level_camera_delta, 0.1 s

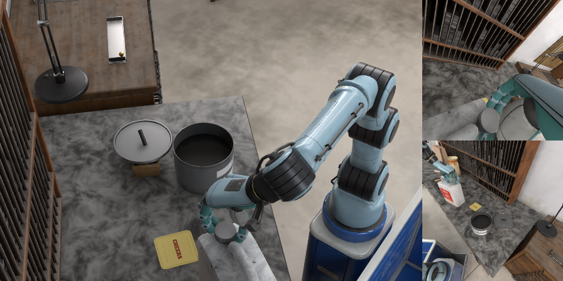R 12 1116 799, 0 100 0, -86 0 51, 45, tips 18 23 148, 28 85 150, 7 86 149, -12 48 79, -25 47 71. Camera 1378, -1 72 69, 100 2 0

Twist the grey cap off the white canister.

R500500500500500500481t501514498i500490498m500492498r500501499l500500499
